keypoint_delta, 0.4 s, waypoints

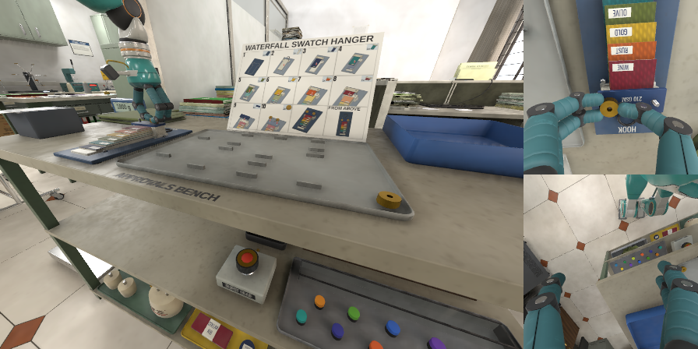R 308 -118 -108, 0 100 -1, -74 1 67, 126, tips 0 -75 146, 12 74 147, -12 74 147. L -293 91 492, 1 100 -1, -89 1 46, 17, tips 0 17 128, 12 -17 130, -12 -17 130. Base. Camera 138, 0 45 89, 100 0 0

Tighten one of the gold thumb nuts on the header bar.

R500500500i500500500 L501500500530499505471499495t500492496i500507496m500508497 B500500500
